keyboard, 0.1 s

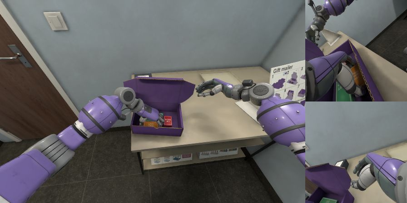R 227 380 436, -84 53 7, 6 -3 100, 22, tips 15 29 124, 21 65 125, 4 65 126, -13 66 121. L -9 520 331, 0 100 1, -100 0 6, 71, tips 16 -4 124, 22 -90 125, 4 -90 124, -12 -90 121. Base. Camera 1358, 0 72 70, 100 0 0

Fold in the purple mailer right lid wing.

L> x15
